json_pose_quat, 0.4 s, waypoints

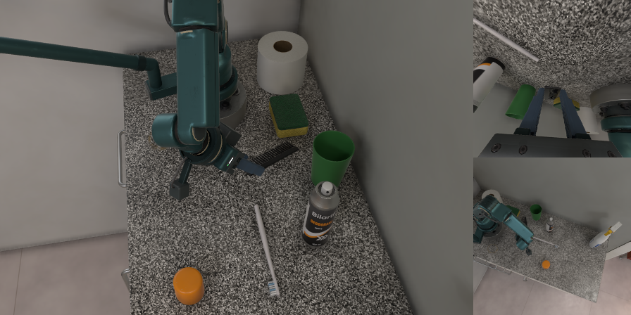R 221 -9 71, -15 58 -80, -93 -35 -8, 31. Camera 687 -225 735, -58 24 -78, 39 92 -1
{"arm": {"position": [0.221, -0.009, 0.071], "rotation": [0.208, -0.786, 0.532, 0.237], "gripper": 0.031}}

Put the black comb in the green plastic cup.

{"arm": {"position": [0.234, 0.040, 0.128], "rotation": [0.104, -0.921, 0.355, 0.124], "gripper": 0.022}}
